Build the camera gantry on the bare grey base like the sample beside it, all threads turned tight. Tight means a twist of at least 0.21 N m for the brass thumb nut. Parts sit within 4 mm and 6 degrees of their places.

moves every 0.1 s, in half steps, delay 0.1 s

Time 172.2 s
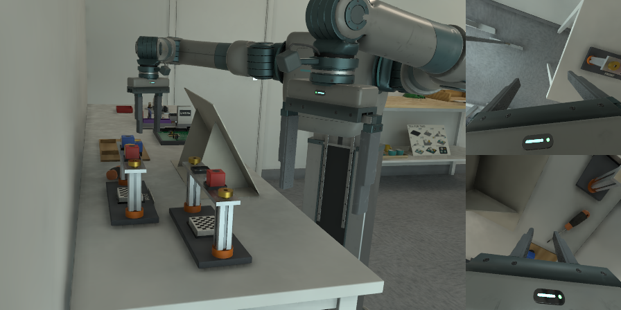C513 R433575624500600499419500441052e446509709 L535555416501600500434501575127e605501463

R445516643502536500500
R445516643502534502500e586494568
R447516643502530502500e581498559
R447522641500524502500
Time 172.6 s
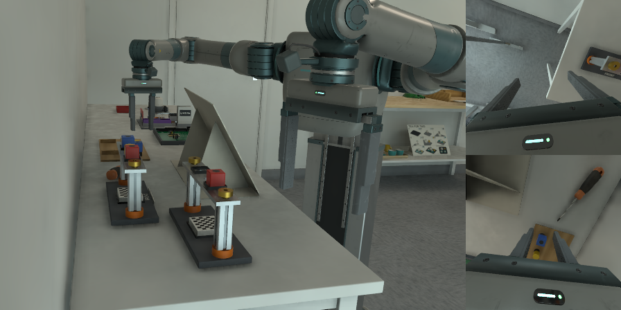C513 R424577646501600499409500459052e461508723 L535555416501600500434501575127e605501463

R450528633500518500500
R458536614
R469544586502506502500
R481546553502504502500e511504506
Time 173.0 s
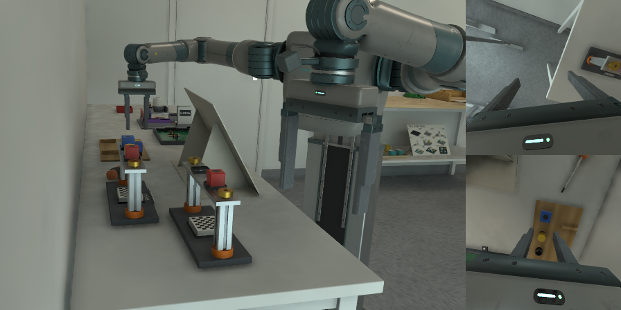C513 R415582667501600499405501469052e473508730 L535555416501600500434501575127e605501463

R491542527e504506503
R498528510e498510500
Re498504500
hold
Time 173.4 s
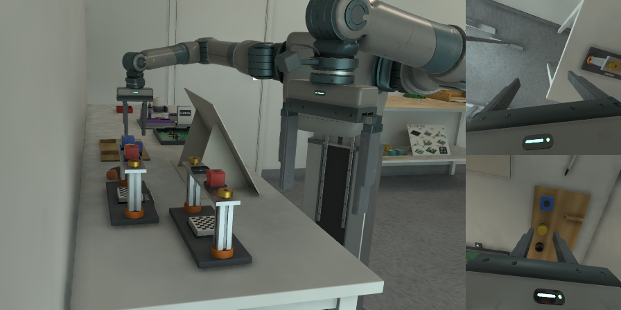C513 R413589674500600499404500471052e474508731 L535555416501600500434501575127e604502463

hold
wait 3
R504498499
R505496497
hold
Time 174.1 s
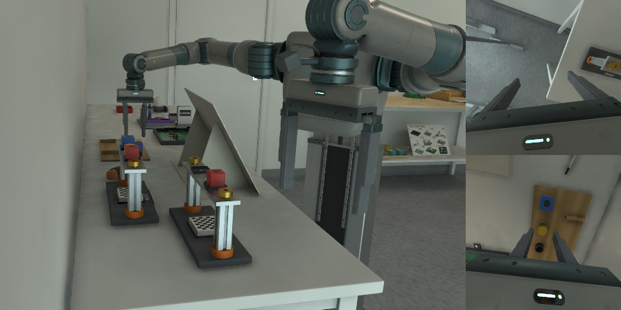C513 R413590674500600499404500471052e474509731 L535555416501600500434501575127e605501463

hold
hold
hold
R506510501
R508522503
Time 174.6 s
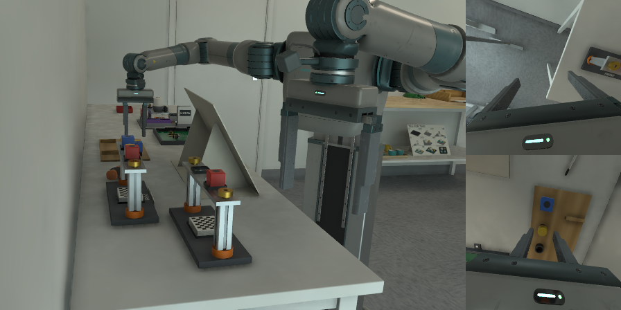C513 R413589673500600500404500471052e474509731 L535555416501600500434501575127e605501463

R508534503
R506542503
R504536501
R502528500
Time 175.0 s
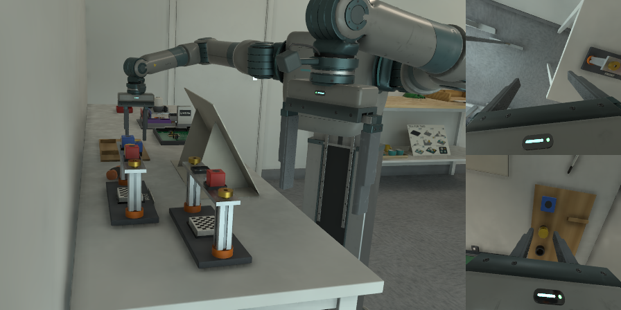C513 R413594673500600500404500471052e474509731 L535555416501600500434501575127e605501463

hold
R504506501
hold
R504500501502500500460
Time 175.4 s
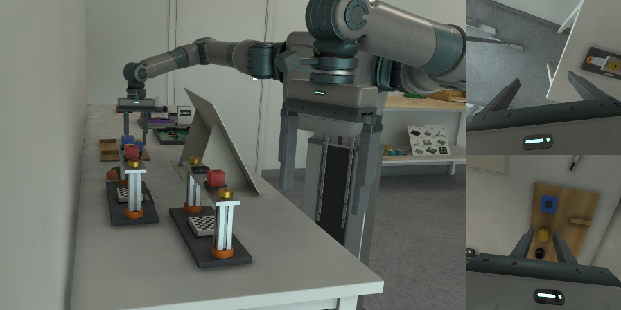C513 R413598673500600500404500471052e473509731 L535555416501600500434501575127e605501463

R502498500502500500460
R502498500500500500460
hold
R502496500e500510500
